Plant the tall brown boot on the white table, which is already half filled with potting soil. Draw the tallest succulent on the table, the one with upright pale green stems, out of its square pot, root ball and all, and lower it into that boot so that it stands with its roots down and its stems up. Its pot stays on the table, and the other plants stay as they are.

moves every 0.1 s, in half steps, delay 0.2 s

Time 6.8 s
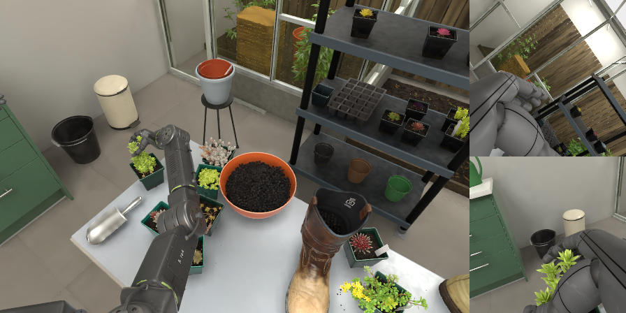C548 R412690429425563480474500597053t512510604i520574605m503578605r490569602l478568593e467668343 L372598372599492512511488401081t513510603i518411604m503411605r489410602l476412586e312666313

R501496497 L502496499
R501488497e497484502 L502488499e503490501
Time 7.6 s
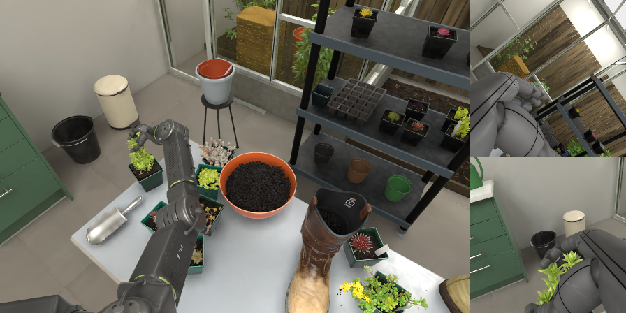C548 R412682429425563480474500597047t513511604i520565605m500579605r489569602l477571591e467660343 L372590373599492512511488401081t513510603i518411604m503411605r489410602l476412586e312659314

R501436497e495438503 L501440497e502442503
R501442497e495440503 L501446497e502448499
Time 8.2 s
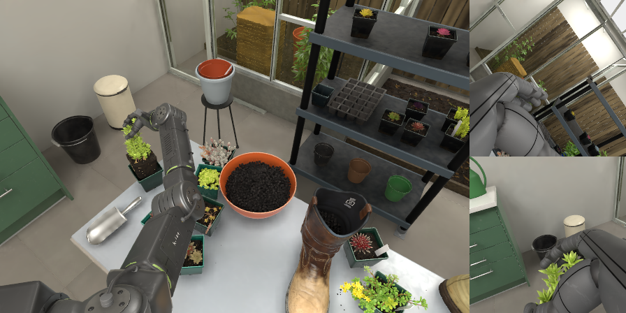C548 R412667429425563479474500597048t513511604i519565605m501579605r489569602l477571591e467647343 L372576373599492512511488401081t513510603i518411604m503411605r489410602l476412586e313644314

R502442496e495440503 L502444496e501446502
R501444497e495440503 L501446494e502448499
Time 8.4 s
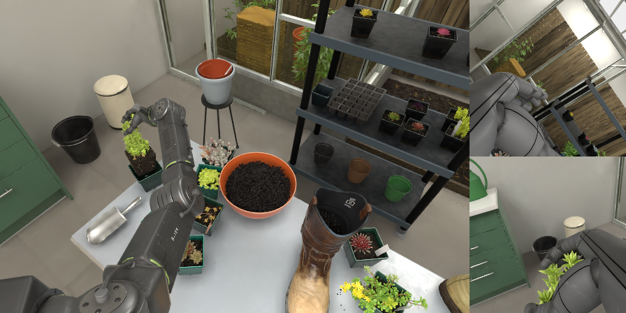C548 R412663429425563479474500597048t513511604i519565605m502579605r489569602l477571591e468642343 L372571373599492512511488401081t513510603i518411604m503411605r489410602l476412586e313640314

R499446496e494442502 L499448496e502450499
R499446496e494442502 L499446496e502448499
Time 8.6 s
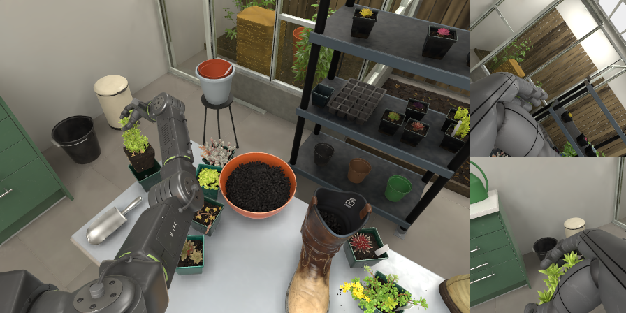C548 R412659429425563479474500597048t513512604i519565605m502579606r488569602l477571591e468638343 L372567373599492512511488401081t513510603i518411604m503411605r489410602l476412586e313635314

R501442494e495440503 L501444497e503446501
R501440494e495438503 L501442497e501444502
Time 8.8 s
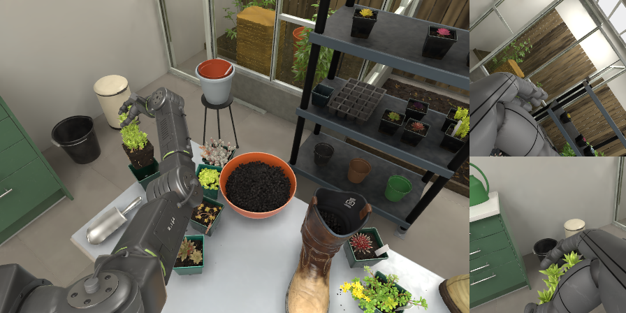C548 R412655429425563480474500597048t513512604i519565605m503579606r488569602l477571591e467633343 L372563373599492512511488401081t513510603i518411604m503411605r489410602l476412586e313631314

R502440496e495438503 L501442497e503444501
R502448496e492440503 L501448497e502450499
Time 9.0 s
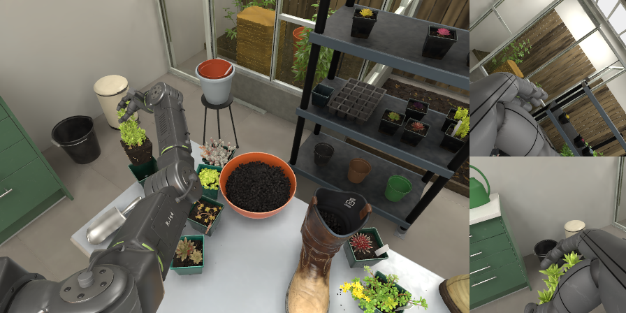C548 R412650429425563479474500597048t513512604i519565605m503579606r488569602l477571591e468629343 L372558373599492512511488401081t513510603i518411604m503411605r489410602l476412586e313627314

R499458496e492446503 L501460497e501460494
R499472496e492462503 L501474497
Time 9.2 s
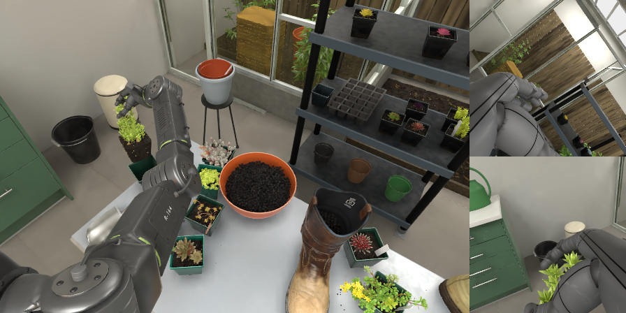C548 R412645429425563479474500597048t513512604i519565605m503579606r488569602l477571591e467624343 L372554373599492512511488401081t513510603i518411604m503411605r489410602l476412586e313622314

Re494478502
hold
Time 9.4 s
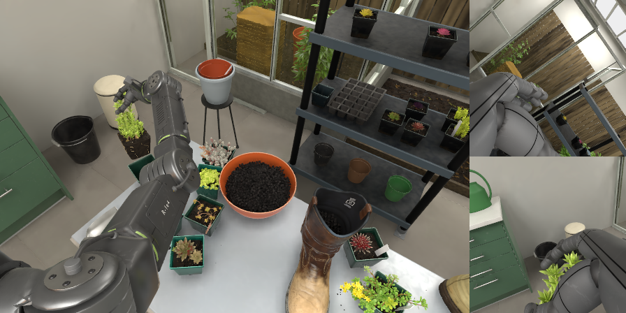C548 R412643429425563480474500597048t513512604i519565605m503579606r488569602l477571591e467621343 L372551373599492512511488401081t513510603i518411604m503411605r489410602l476412586e312619313

Rr502498500
hold
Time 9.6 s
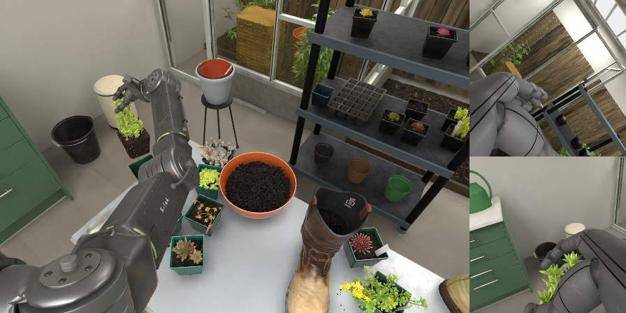C548 R412643429425563480474500597048t513512604i519565605m503579606r488569602l477571591e467620343 L372551373599492512511488401081t513510603i518411604m503411605r489410602l476412586e312619313

L501498494
L501498494
R506496494
R517492489500504500500
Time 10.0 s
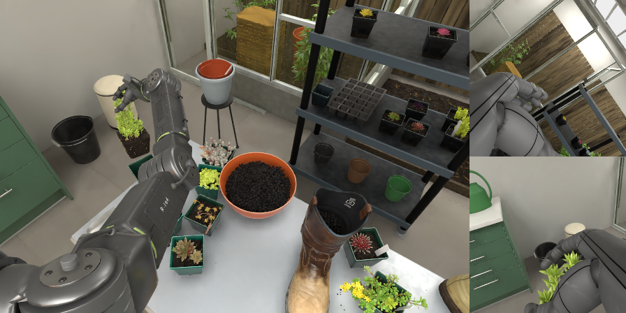C548 R412642429425563479474500597048t513512604i519565605m503579606r488569602l477571591e467620343 L372551373599492512511488401081t513510603i518411604m503411605r489410602l476412586e312619313

R533486480500508500500
R558476468502512499500
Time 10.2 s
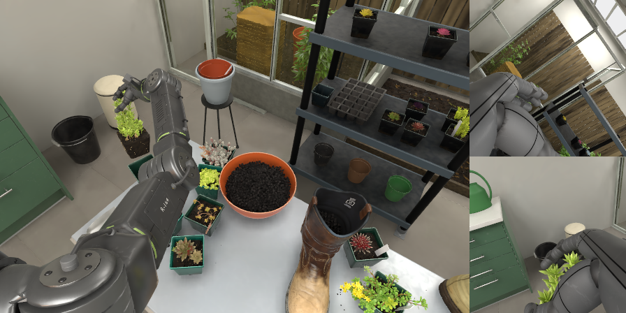C548 R413642429425563480474500597048t513512604i519565605m503579606r488569602l477571591e468621342 L372551373599492512511488401081t513510603i518411604m503411605r489410602l476412586e312619313

R581466455502516499500
R600460445502520499500
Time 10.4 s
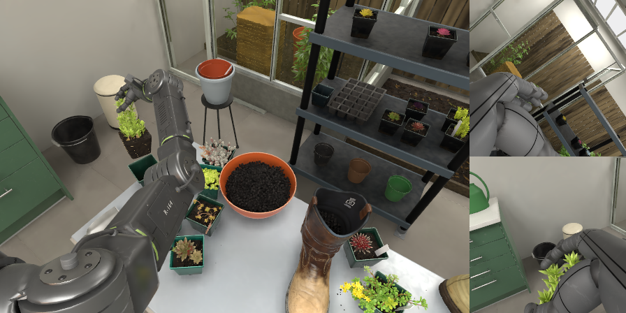C548 R417641428424563482477500597048t513512604i519565605m503579606r488569602l477571591e473624340 L372551373599492512511488401081t513510603i518411604m503411605r489410602l476412586e312619313

R613456439500524500500
R616454436500524500500
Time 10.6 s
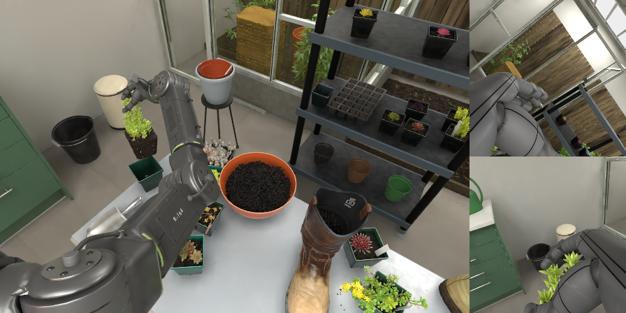C548 R424638424424564487483499599048t513512604i519565605m503579606r488569602l477571591e481628336 L372551373599492512511488401081t513510603i518411604m503411605r489410602l476412586e312619313

R619452437500524500500
R619452437500524500500
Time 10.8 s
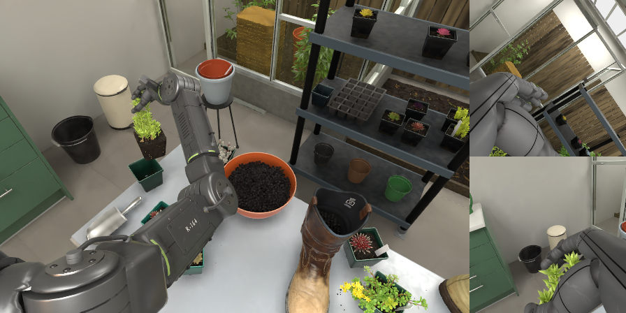C548 R434635419423564493490499600048t513512604i519565605m503579606r488569602l477571591e491630330 L372551373599492512511488401081t513510603i518411604m503411605r489410602l476412586e312619313

R619454437500526500500
R619454437499526498500
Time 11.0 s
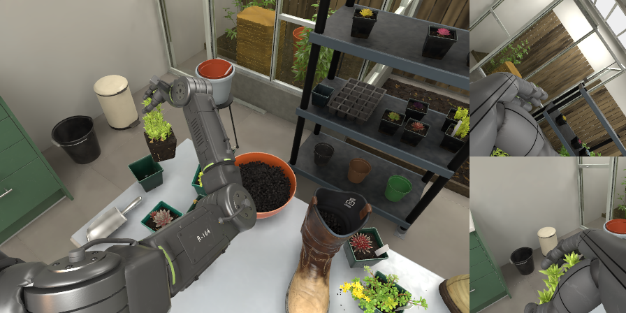C548 R443631415423564499498499600048t513512604i519565605m503579606r488569602l477571591e499631324 L372551373599492512511488401081t513510603i518411604m503411605r489410602l476412586e312619313

R617452438499526498500
R617452438501524497500
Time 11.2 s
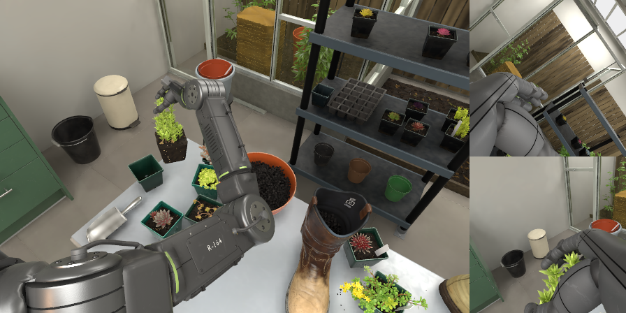C548 R453628410423564505505499600048t513512604i518565605m503579606r488569602l477571591e507630318 L372551373599492512511488401081t513510603i518411604m503411605r489410602l476412586e312619313

R617454438502524499500t502522496i496489498m503483497r503498499e581458417
R617454438502526499500e575454414
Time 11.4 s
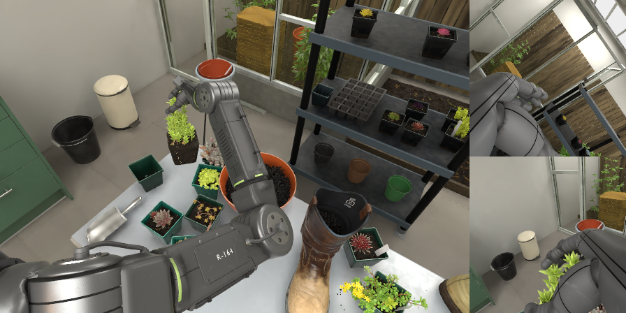C548 R463624406424564511513499599048t513512604i518565605m503579606r488569602l477571591e514628311 L372551373599492512511488401081t513510603i518411604m503411605r489410602l476412586e312619313

R617454438500526500500e566454415
R617454438499526498500e551466418
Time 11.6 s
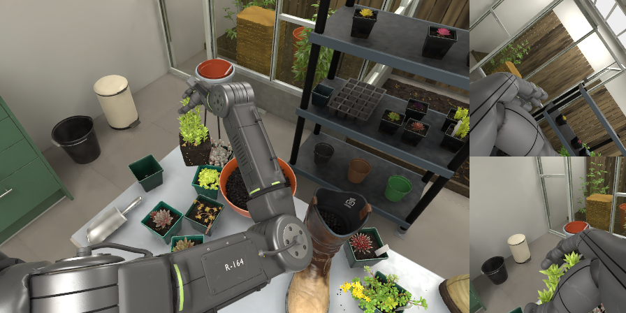C548 R473621401425564517520498598048t513512604i518565605m505579605r488569602l477571591e520624304 L372551373599492512511488401081t513510603i518411604m503411605r489410602l476412586e312619313

R617456438499526498500
R619460437501526497500
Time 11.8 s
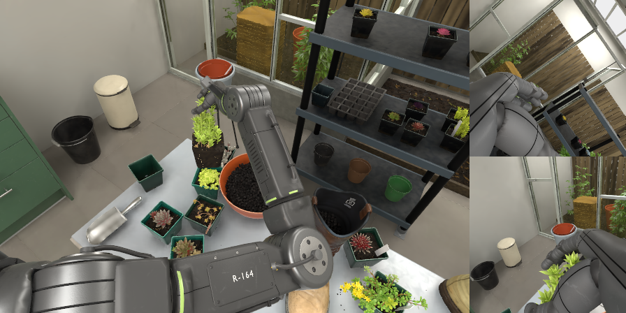C548 R482617396427564522527498596047t513512604i518565605m506579605r488569602l477571591e525621297 L372551373599492512511488401081t513510603i518411604m503411605r489410602l476412586e313619313

R619466437501526497500
R621472436501526497500
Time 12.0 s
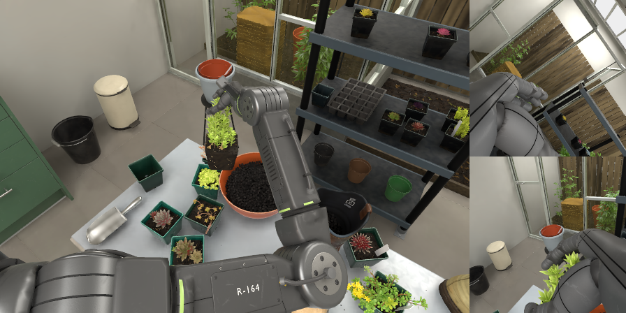C548 R492614392429564528534498594047t513512604i517565605m506579605r488569602l477571591e527621290 L372551373599492512511488401081t513510603i518411604m503411605r489410602l476412586e313619313

R623476436501526497500t502522497m499484498r504497500
R625480435499526498500e501514448
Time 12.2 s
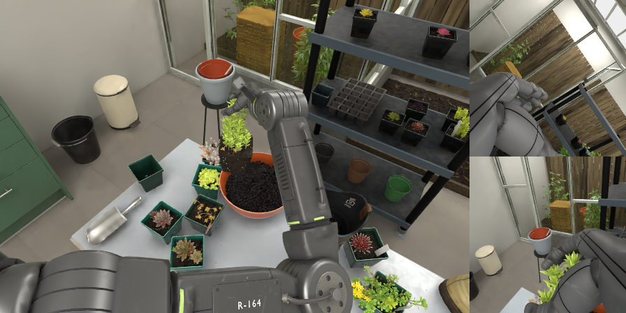C548 R502612387431564533541497591047t513512604i517565605m506579605r488569602l477571591e527623286 L372551373599492512511488401081t513510603i518411604m503411605r489410602l476412586e313619313

R625484435499526498500e503506447
R625488435499528498500e508494444
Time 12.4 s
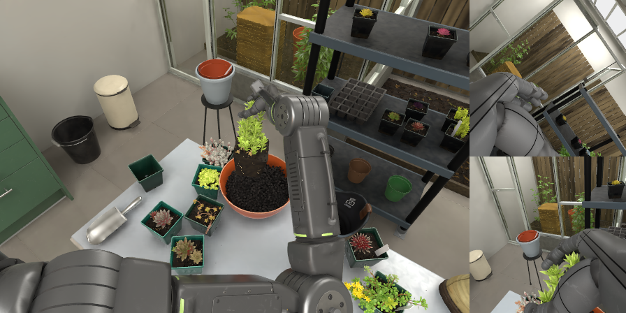C548 R512610382434565538548497588048t513512604i517565605m505579605r488569602l477571591e527625282 L372551373599492512511488401081t513510603i518411604m503411605r489410602l476412586e313619313

R624492434501528497500e506494445
R624494434501528497500e508488444
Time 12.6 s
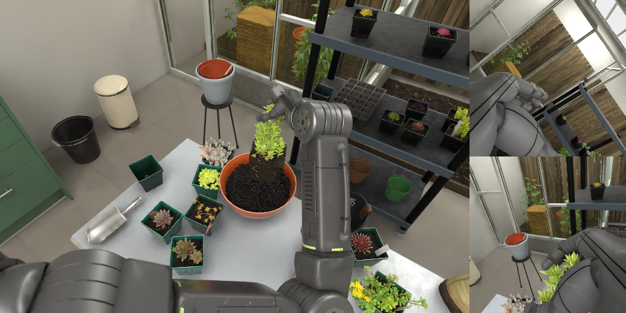C548 R522609377437565543554497584048t513511604i517565605m505579605r488569602l477571591e527625277 L372551373599492512511488401081t513510603i518411604m503411605r489410602l476412586e313619313

R625496435501528497500e505488451
R625496435501528497500e502490460
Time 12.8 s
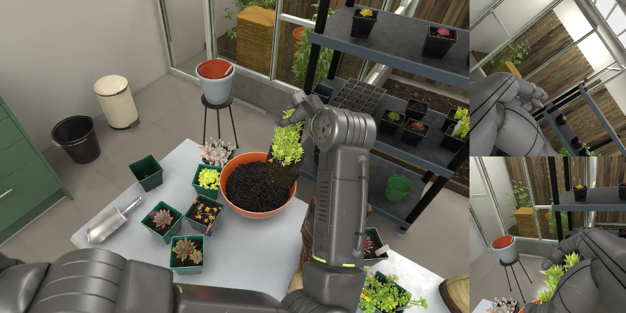C548 R532609372441565548560496580048t513512604i517565605m505579605r488569602l477571591e528625272 L372551373599492512511488401081t513510603i518411604m503411605r489410602l476412586e313619313

R623498436502526499500e503486462
R611498440500524500500e505482465
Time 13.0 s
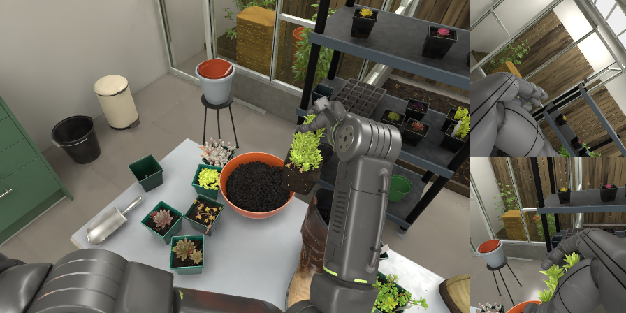C548 R543609368445565552566496575048t513512604i517565605m505579605r488569602l477571591e528624269 L372551373599492512511488401081t513510603i518411604m503411605r489410602l476412586e313619313

R597498447500522500500e507484474
R573496458499516498500
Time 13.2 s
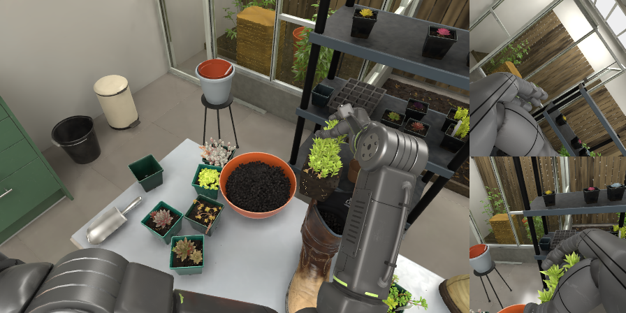C548 R552609363449565556571495570048t513512604i517565605m505579605r488569602l477571591e528623266 L372551373599492512511488401081t513510603i518411604m503411605r489410602l476412586e313619313

R550498471499512498500
R528498484
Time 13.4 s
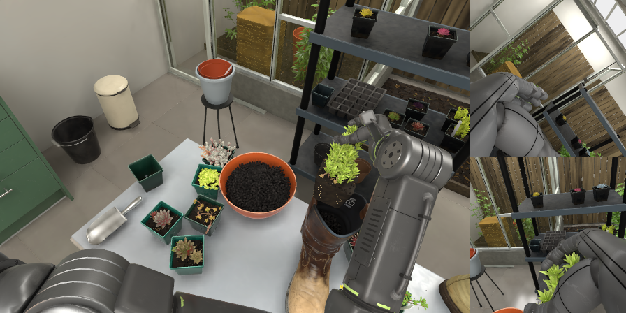C548 R559609360452565559575495567048t513512604i517565605m505579605r488569602l477571591e529622264 L372551373599492512511488401081t513510603i518411604m503411605r489410602l476412586e313619313

hold
hold
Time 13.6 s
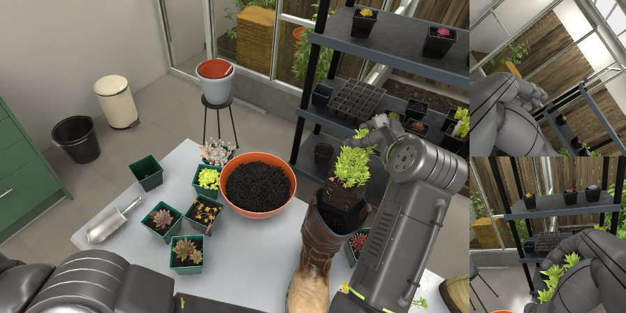C548 R562609358453565560576496565048t513512604i517565605m505579605r488569602l477571591e529622264 L372551373599492512511488401081t513510603i518411604m503411605r489410602l476412586e313619313

hold
Ri497490499m499484498r505497499
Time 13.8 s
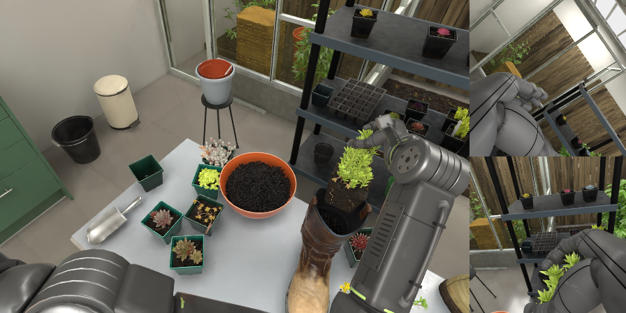C548 R563609358454565560576496564048t513512604i517565605m505579605r488569602l477571591e529621264 L372551373599492512511488401081t513510603i518411604m503411605r489410602l476412586e313619313

hold
hold
R497496495
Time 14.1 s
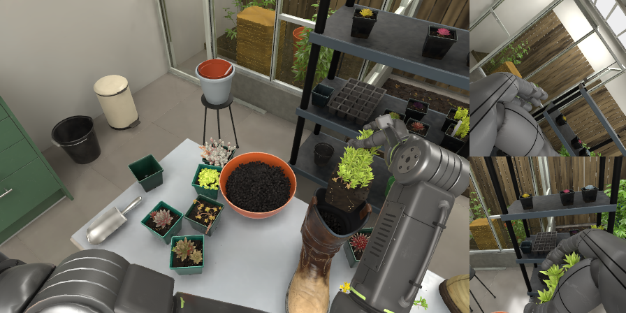C548 R563609358454565560576496564048t513512604i517565605m505579605r488569602l477571591e529621264 L372551373599492512511488401081t513510603i518411604m503411605r489410602l476412586e313619313

hold
hold
hold
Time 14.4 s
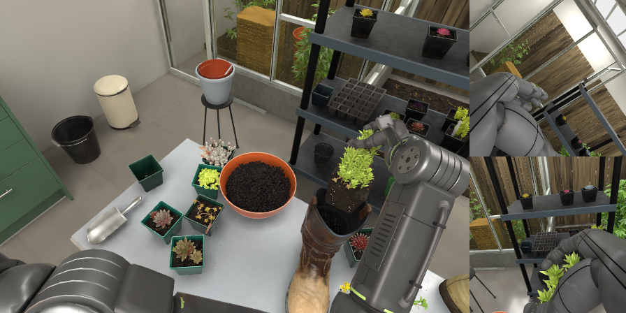C548 R563609358454565560576496564048t513511604i517565605m504579605r488569602l477571591e529622264 L372551373599492512511488401081t513510603i518411604m503411605r489410602l476412586e313619313

R494514499502500499500
R493534500503500498500
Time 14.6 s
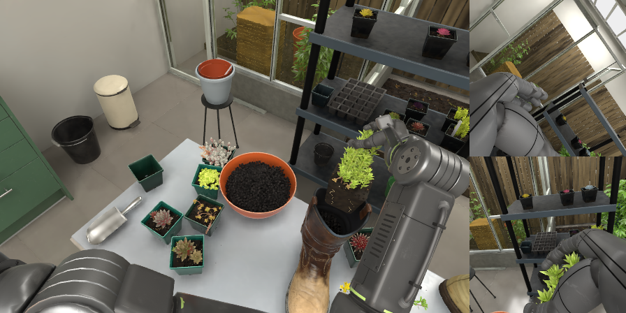C548 R563609358454565560576496564048t513511604i517565605m504579605r488569602l477571591e529622264 L372551373599492512511488401081t513510603i518411604m503411605r489410602l476412586e313619313

R492560503506500498500t500523496m499484497
R494578502506498498500
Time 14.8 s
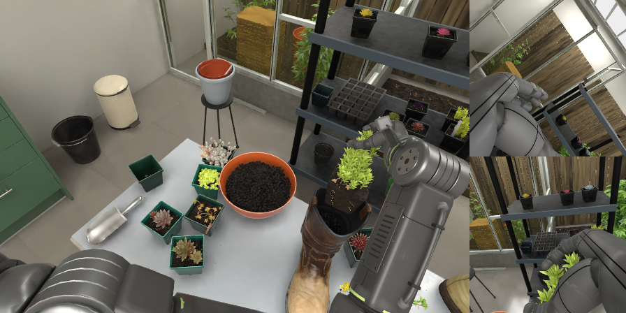C548 R563611358454565560576495564048t513511604i517565605m504579605r488569602l477571591e528623263 L372551373599492512511488401081t513510603i518411604m503411605r489410602l476412586e313619313

R493590500
R494594499
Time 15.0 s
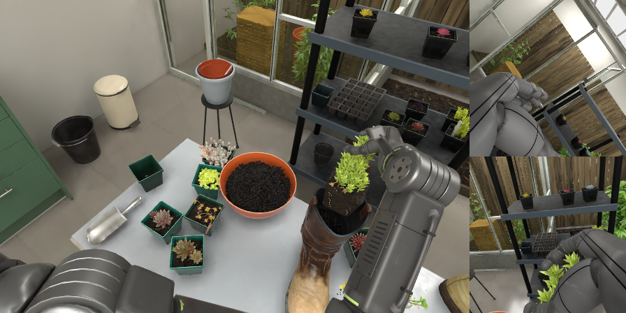C548 R562617359454564561576493564048t513512604i517565605m504579605r488569602l477571591e526626262 L372551373599492512511488401081t513510603i518411604m503411605r489410602l476412586e313619313

R492592498e474534486
R492590498
